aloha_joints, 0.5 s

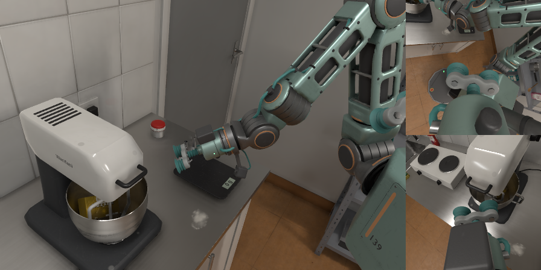R joints 168 10 8 137 16 32 3, 541 -263 350, 89 -6 -44, -6 -100 0, 40. L joints 144 26 106 95 57 -57 146, 316 -26 614, -7 -68 -73, -89 -29 35, 40. Torso joints 769. Camera 645 247 785, -24 -78 -57, -97 21 12
[2.509, 0.451, 1.843, 1.665, 0.988, -0.992, 2.540, 1.00, 2.937, 0.168, 0.132, 2.400, 0.271, 0.566, 0.044, 1.00, 0.769]

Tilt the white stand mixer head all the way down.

[2.510, 0.450, 1.843, 1.664, 0.988, -0.992, 2.540, 1.00, 2.955, 0.315, 0.216, 2.421, 0.383, 0.538, -0.017, 1.00, 0.769]
